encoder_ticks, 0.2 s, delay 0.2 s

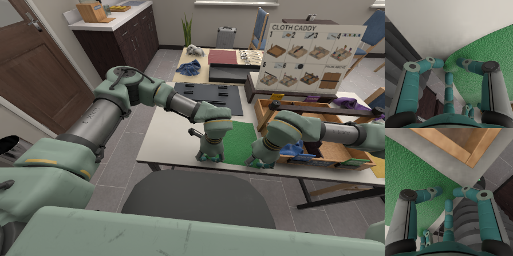R joints 78 56 -93 136 -137 103 51, 342 -233 13, 0 0 -100, -100 5 0, 22, tips 0 -22 142, 15 9 141, -15 9 141. L joints 88 6 -103 114 -126 95 82, 350 -44 13, 0 0 -100, 100 2 0, 28, tips 0 25 143, 18 -10 142, -18 -10 142. Torso joints 353. Base. Head 5 52. Camera 101 4 530, 61 5 -79, 9 -100 0
2940,2681,986,3598,494,3225,2634,22,0,-22,142,15,9,141,-15,9,141,3048,2112,882,3345,610,3133,2981,28,0,25,143,18,-10,142,-18,-10,142,353,0,0,2048,2104,2640

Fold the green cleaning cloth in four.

2941,2679,987,3590,498,3224,2628,46,0,-31,147,26,15,146,-26,15,147,3048,2114,881,3338,612,3131,2973,45,0,31,147,26,-15,147,-27,-15,147,353,0,0,2048,2104,2640
